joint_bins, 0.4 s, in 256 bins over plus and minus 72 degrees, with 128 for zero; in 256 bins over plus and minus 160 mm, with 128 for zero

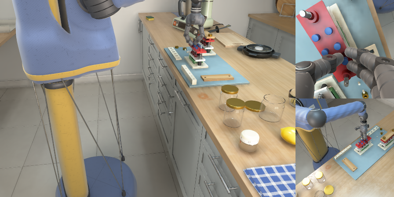R joints 112 18 -114 107 -68 14 44, 705 10 1063, 1 -1 -100, -69 72 -1, 3, tips 0 -14 176, 15 9 176, -15 15 178. Torso joints 777. Base. Camera -206 -1273 1518, 37 79 -48, 91 -42 0

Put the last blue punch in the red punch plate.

128 128 128 128 128 128 128 4 128 126 129 128 129 128 128 133 130 128 128 128 128
